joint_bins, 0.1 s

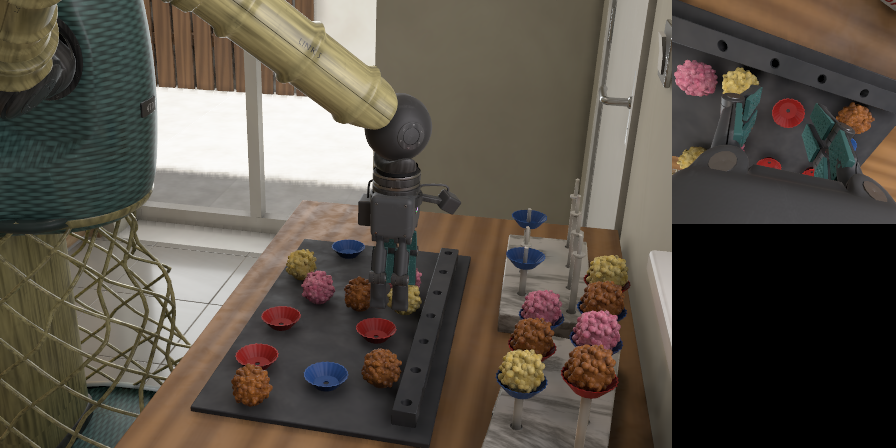R joints 138 40 18 106 -58 -50 33, 715 -370 88, 1 1 -100, -3 -100 -1, 65. Torso joints 603. Base. Camera 841 -1386 627, -18 90 -40, 98 20 0

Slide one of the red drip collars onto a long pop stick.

128 129 126 130 126 130 128 149 128 128 128 128
